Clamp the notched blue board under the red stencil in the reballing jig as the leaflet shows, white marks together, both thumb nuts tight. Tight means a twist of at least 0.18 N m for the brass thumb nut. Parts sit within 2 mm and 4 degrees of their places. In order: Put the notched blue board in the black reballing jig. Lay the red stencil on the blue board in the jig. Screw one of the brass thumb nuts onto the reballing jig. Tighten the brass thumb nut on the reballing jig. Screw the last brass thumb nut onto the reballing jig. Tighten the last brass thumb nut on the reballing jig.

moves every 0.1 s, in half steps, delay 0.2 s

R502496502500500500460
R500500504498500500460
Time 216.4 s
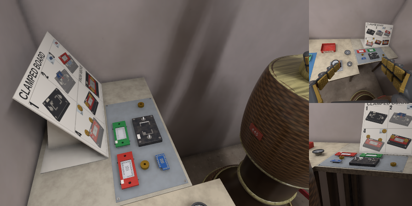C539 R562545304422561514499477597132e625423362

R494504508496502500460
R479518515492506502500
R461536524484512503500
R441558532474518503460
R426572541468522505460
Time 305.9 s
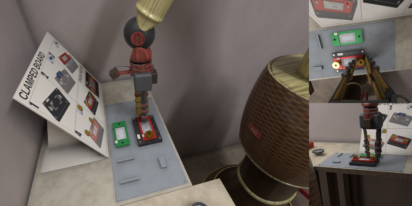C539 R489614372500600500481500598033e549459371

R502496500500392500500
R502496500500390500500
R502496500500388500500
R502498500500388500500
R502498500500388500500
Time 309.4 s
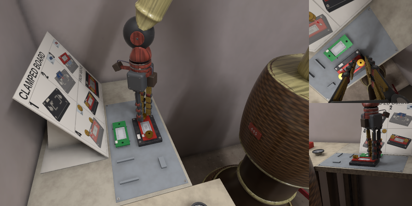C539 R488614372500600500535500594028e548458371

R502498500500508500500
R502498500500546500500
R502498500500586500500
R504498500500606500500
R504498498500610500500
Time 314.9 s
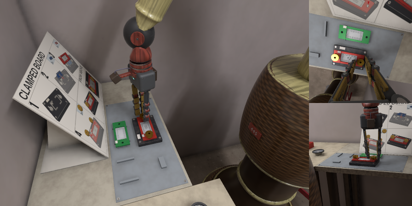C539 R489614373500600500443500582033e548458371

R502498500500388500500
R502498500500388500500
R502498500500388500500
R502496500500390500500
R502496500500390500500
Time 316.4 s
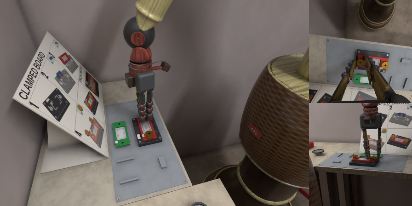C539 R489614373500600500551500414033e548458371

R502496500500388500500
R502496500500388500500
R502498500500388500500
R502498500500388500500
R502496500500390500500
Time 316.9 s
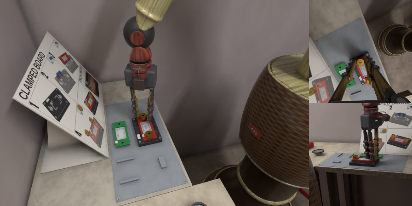C539 R488614373500600500600500500033e548458371

R502496500500390502500
R502496500500388502500
R504498500500412500500
R502498500500456500500
hold
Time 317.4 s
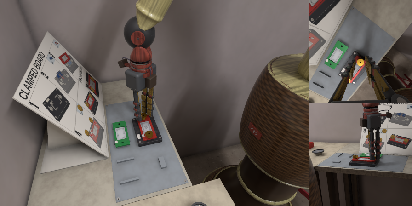C539 R488614373500600500552501585033e549458371

hold
R502496500500502500484
hold
hold
hold
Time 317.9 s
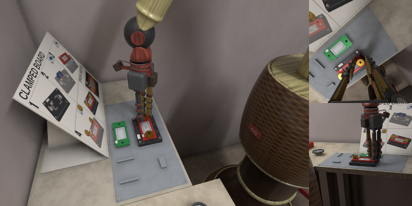C539 R488614373500600500535501594033e549458371

hold
hold
hold
hold
hold
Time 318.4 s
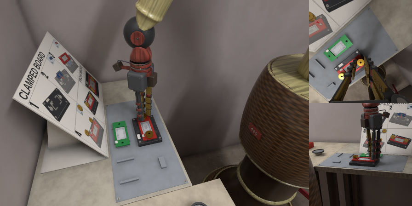C539 R488614372500600499535501594024e549458371

R502496500500500500490
R502496500500522500500
R502496500500564500500
R504496500500594500500
R504496500500604500500
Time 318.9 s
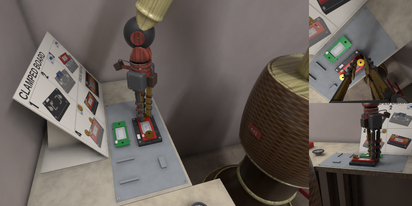C539 R488614372500600499546501589023e549458371

R504496500500604500500
R504496500500604500500
R504496500500604500500
R504496500500606500500
R504496500500606500500
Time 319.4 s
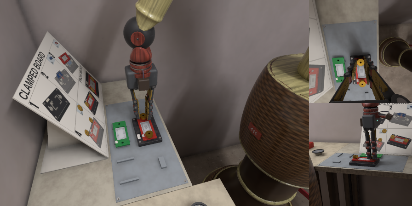C539 R488614373500600500599500514023e549458371

R504496500500604500500
R504496500500604500500
R504496500500606500500
R504496500500606500500
R504496498500604500500
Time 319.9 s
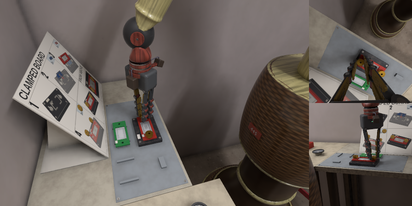C539 R488614373500600500568500427023e549458371

R504496498500604502500
R502496498500604502500
R502496498500606500500
R502496498500606500500
R502496498500604500500
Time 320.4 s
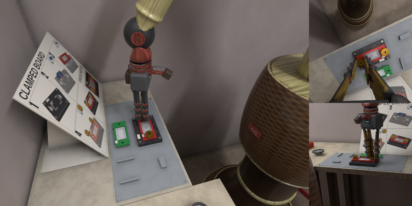C539 R488614373500600500479500402023e549458371

R502496500500604500500
R502496500500606500500
R502496500500606502500
R502496500500600502500
R502496500500590502500
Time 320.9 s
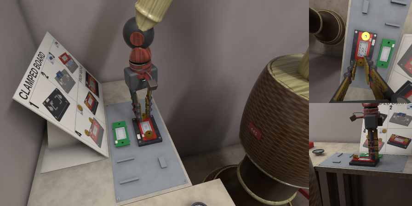C539 R489614373501600500408501462023e549459371

R502496500500584500500
R500496500500584500500
R502496500500584500500
R504496502500584502500
R504496502500584502500
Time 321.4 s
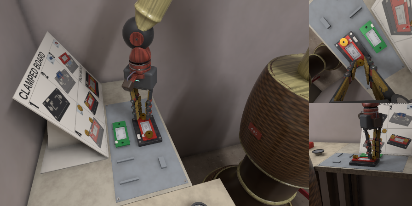C539 R488614372501600500408501540024e549459371

R504496502500584500500
R504496500500584500500
R500496500500582500500
R502496502500566500500
R502496502500534500500
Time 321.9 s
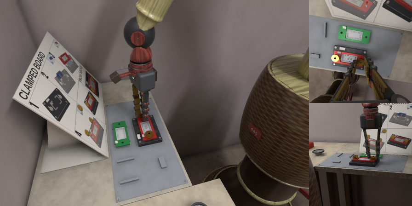C539 R488614372500600500460500592024e549458371

hold
R504496500
hold
R504496500500500500517
hold
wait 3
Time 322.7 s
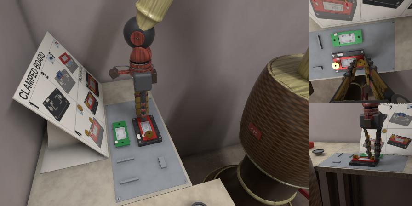C539 R488614373500600499481500598023e549458371

hold
hold
hold
R502492500
R502484500
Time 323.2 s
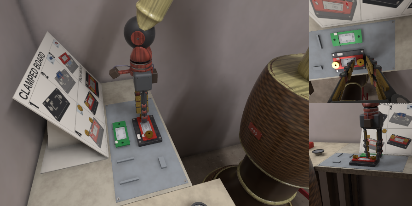C539 R489614373500600500481500598040e549458371

R502470500
R504458500500500502500
R506456500502500510500
R510464498501500522500
R516472499501500534500
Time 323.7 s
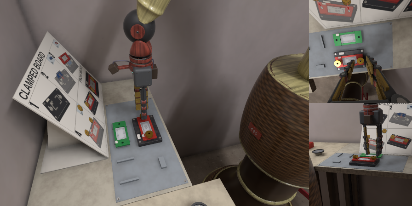C539 R489609373499600500481500598040e552455371

R520472499502500544500
R520470499502500548500e558468494
R520468497502500550500e550476496
R520468499502500552500e544488498
R522470499502498550500e536500497
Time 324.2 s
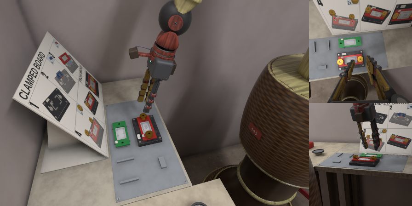C539 R492601372468595501483493598040e568445370

R520470499502500548500
R518470499502500544500
R516478499501500534500
R510486500501500520500
R502494502500500510500
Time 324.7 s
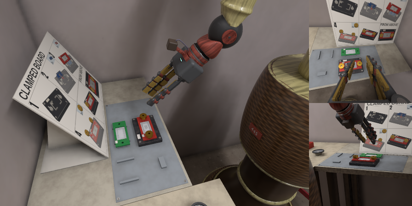C539 R497593372430571503488484598040e577444370

hold
R502498500
hold
hold
hold
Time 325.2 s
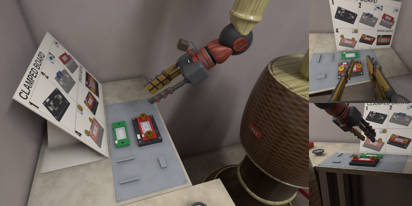C539 R498592372423564502489483598040e577446370

hold
hold
hold
hold
hold
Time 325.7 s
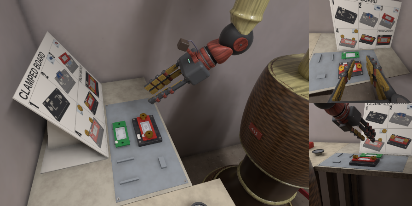C539 R498592372423564502489483598040e577446370

hold
hold
hold
hold
hold
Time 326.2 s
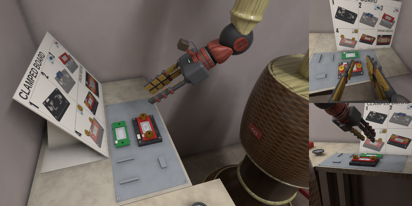C539 R498592372423564502489483598040e577446370

done
